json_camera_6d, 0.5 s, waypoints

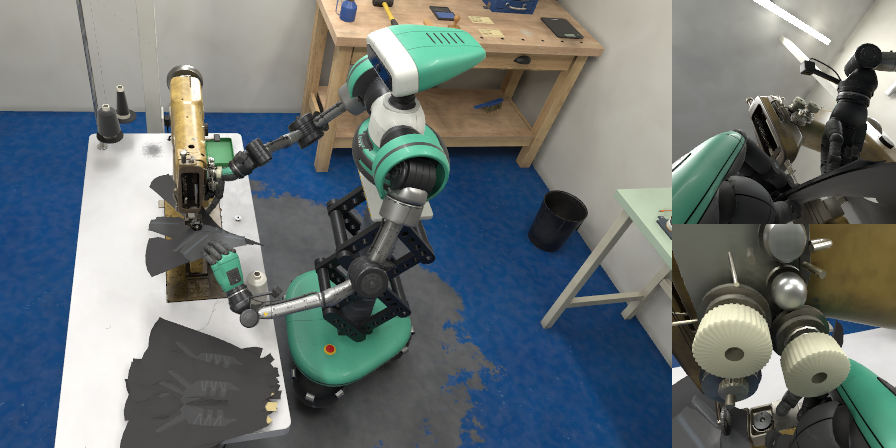R -374 -44 1586, -29 95 8, -95 -30 8, 6, tips 15 31 125, 15 62 125, 6 44 74, -10 40 66, -22 39 59. L -328 60 1534, -62 -51 59, -7 79 61, 0, tips 15 -37 126, 22 -52 126, 3 -50 126, -12 -47 122, -27 -49 110. Base. Camera 1367, 16 -69 -71
{"right": {"position": [-0.374, -0.044, 1.586], "rotation": [-0.101, 0.050, -0.994, -0.951, -0.297, 0.082], "gripper": 0.006, "thumb": [0.015, 0.031, 0.125], "index": [0.015, 0.062, 0.125], "middle": [0.006, 0.044, 0.074], "ring": [-0.010, 0.040, 0.066], "little": [-0.022, 0.039, 0.059]}, "left": {"position": [-0.328, 0.060, 1.534], "rotation": [0.781, -0.342, 0.523, -0.067, 0.786, 0.615], "gripper": 0.000, "thumb": [0.015, -0.037, 0.126], "index": [0.022, -0.052, 0.126], "middle": [0.003, -0.050, 0.126], "ring": [-0.012, -0.047, 0.122], "little": [-0.027, -0.049, 0.110]}, "base": [0.000, 0.000, 0.000]}

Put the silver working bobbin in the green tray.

{"right": {"position": [-0.389, -0.027, 1.576], "rotation": [-0.070, 0.060, -0.996, -0.963, -0.266, 0.052], "gripper": 0.000, "thumb": [0.015, 0.035, 0.124], "index": [0.015, 0.059, 0.125], "middle": [0.006, 0.044, 0.075], "ring": [-0.010, 0.040, 0.067], "little": [-0.021, 0.039, 0.059]}, "left": {"position": [-0.328, 0.060, 1.535], "rotation": [0.781, -0.342, 0.523, -0.067, 0.787, 0.613], "gripper": 0.000, "thumb": [0.017, -0.057, 0.118], "index": [0.019, -0.039, 0.121], "middle": [0.004, -0.044, 0.123], "ring": [-0.012, -0.048, 0.122], "little": [-0.027, -0.049, 0.110]}, "base": [0.000, 0.000, 0.000]}
